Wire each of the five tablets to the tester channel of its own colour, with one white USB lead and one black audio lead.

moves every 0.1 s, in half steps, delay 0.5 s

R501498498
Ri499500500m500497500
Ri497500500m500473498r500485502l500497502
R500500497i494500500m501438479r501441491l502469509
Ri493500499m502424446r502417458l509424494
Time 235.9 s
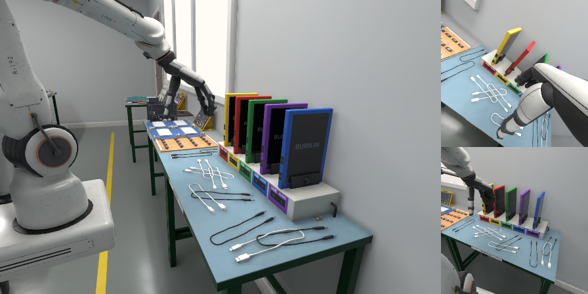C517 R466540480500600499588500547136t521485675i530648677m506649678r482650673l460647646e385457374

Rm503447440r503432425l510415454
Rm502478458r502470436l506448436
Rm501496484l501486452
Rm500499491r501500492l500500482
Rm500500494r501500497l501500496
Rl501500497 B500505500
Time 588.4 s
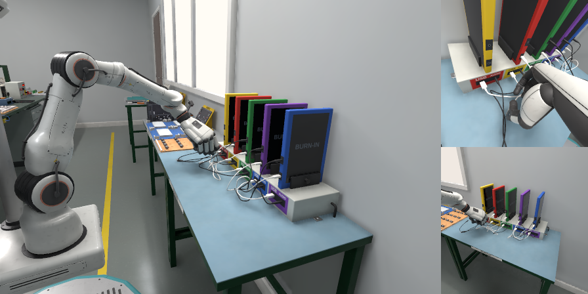C517 R480597524508596526589505455006t524547655i525587657m509562605r486557594l469555584e387501437

R490504490500478497500
R495502494501490498500
hold
hold
hold
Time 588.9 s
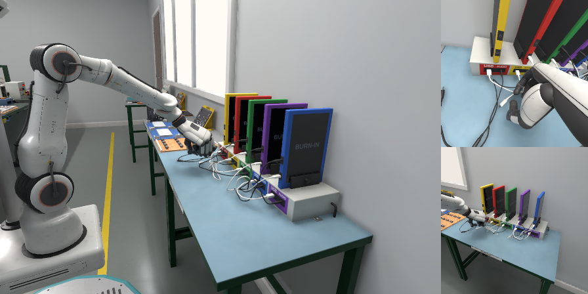C517 R475599520503597526599501487006t524547655i525587657m509562605r486557594l469555584e381498427

R500498503498490503500
R501496506494482505500
R503494510490476508500
R503496510487470508500
R505496511488468506500
R505496511487468505500
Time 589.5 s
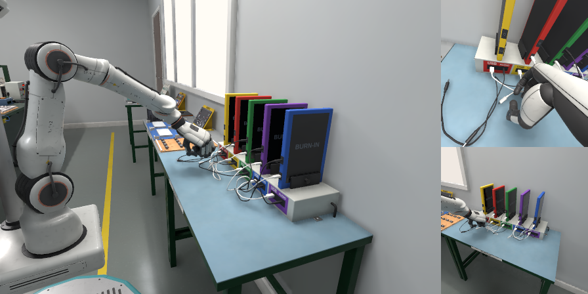C517 R474599519502597526600501492006t524547655i525587657m509562605r486557594l469555584e381498426

R509498509487470505500
R510500507485470504500
R509502504486470502500
R509500504486468502500
R512500504484468501500
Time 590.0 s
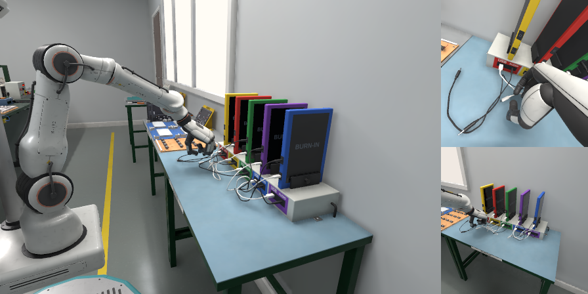C517 R474599522490598514598508517006t524547655i525587657m509562605r486557594l469555584e385499429

R512504501486470500500
R509506501486470500500
R509504501485470497500
R506506502485470497500
R504510501486470495500
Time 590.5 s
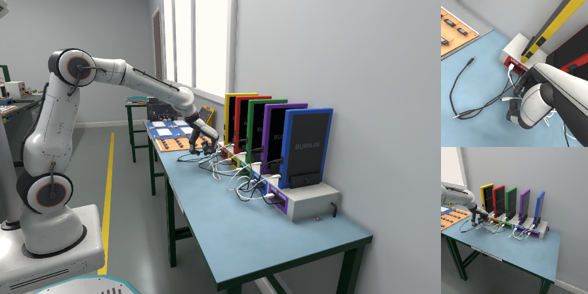C517 R477599523485599496589516544006t524547655i525587657m509562605r486557594l469555584e392502435

R506518499489478495500
R506522499493486495500
R503524500
R501522498
hold
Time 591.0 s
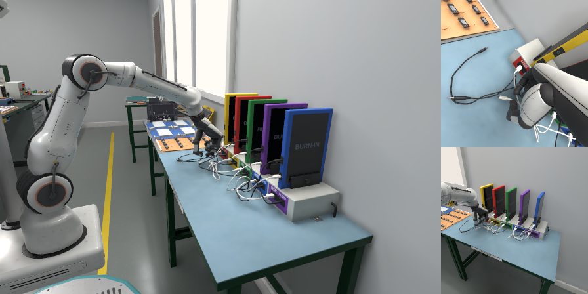C517 R480602523492597476572523566006t524547655i525587657m509562605r486557594l469555584e396505440

R498504496
hold
hold
R500504497502496501500
R498504499504494501500
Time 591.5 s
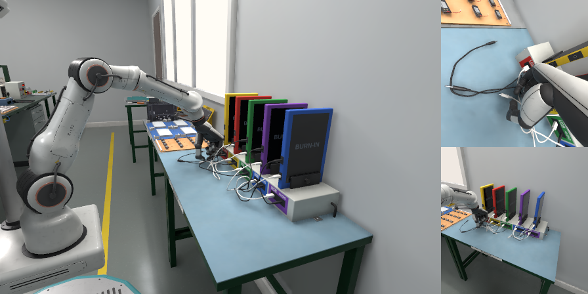C517 R481607523495596472568523570006t524547655i525587657m509562605r486557594l469555584e398506442

R498506499508490499500i500499500
R498506499512486496500i500498499
R497508498512486496500
R496506499508490499500
R498504499506492499500
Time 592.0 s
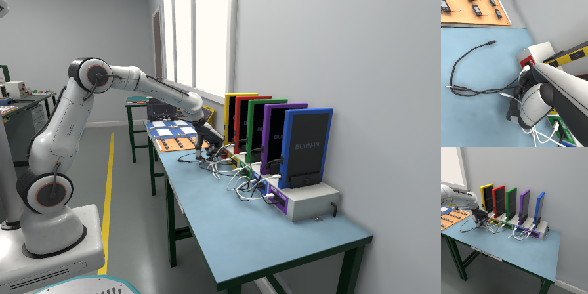C517 R481608523496596473566523571006t524547655i525587657m509562605r486557594l469555584e398506441

R500502500506494499500
Ri500500501
Ri500501501
hold
hold
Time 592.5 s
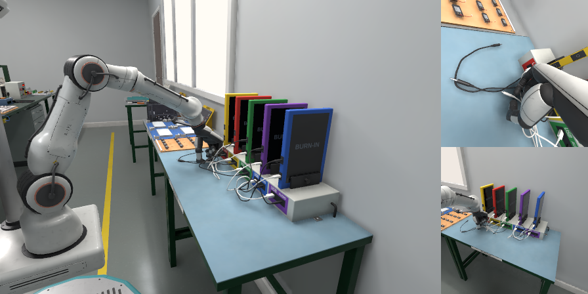C517 R481610524501598482558514580006t524546655i525586656m509562605r486557594l469555584e397505438

hold
R500500500t500503500i500497500
Rt500505500i500495500
Rt500505500
R500500497t501504500i501495500
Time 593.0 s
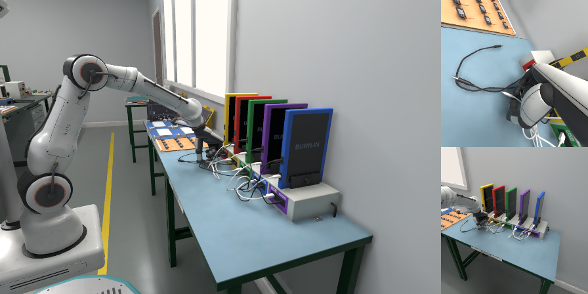C517 R481610524501599484558513581006t524547655i525586657m509562605r486557594l469555584e396504438

Rt501503500i501495500
Rt500503500i501495500
Rt500504500i501495500
Rt500499500i501495500
Rt500501499i500497499
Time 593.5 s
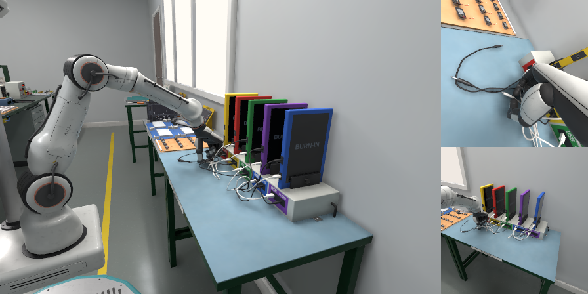C517 R481610525501599484558513581000t524552655i526581657m509562605r486557594l469555584e397504438

Rt500505497i500495497m500500498r500500498l501501498
Rm500500496r500500496l501501497
hold
Rm500500497r500501497l500501498
Rm500500497
